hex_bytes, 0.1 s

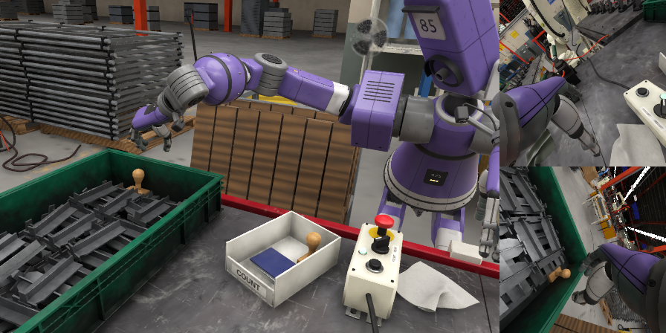R -225 330 862, 2 87 49, -99 -5 13, 42, tips 15 18 125, 24 75 125, 7 75 125, -10 40 66. L 392 313 496, 0 100 0, 41 0 91, 96, tips 15 12 123, 21 -106 124, 4 -106 125, -13 -107 122. Camera 504, 2 40 92, 100 -4 0

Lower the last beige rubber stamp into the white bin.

7E58B985A8307FD8618F5800800800800800800800800800800800800800800800800800800000800800800800800800800800800800800800
